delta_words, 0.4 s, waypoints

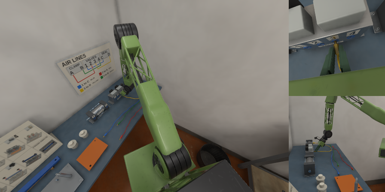R -263 822 796, -49 82 30, 51 -1 86, 13. Base. Head -23 47. Camera 877, 0 73 69, 100 0 0

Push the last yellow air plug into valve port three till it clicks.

R left 16 away 9 tipaway 0 close 13
